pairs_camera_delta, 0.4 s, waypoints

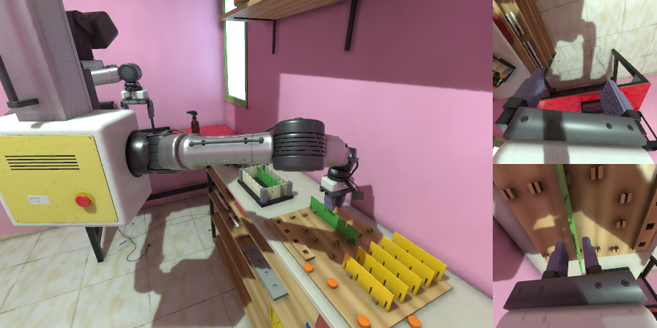R 299 137 793, 1 91 41, -91 17 -37, 26. L -468 -215 1014, 1 91 41, -100 1 0, 94. Base. Camera 557, -1 -91 -41

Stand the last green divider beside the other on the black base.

R: position x=+1 y=+40 z=+19 rotation rx=+0.1 ry=+0.3 rz=-0.5 | L: position x=+0 y=+0 z=+0
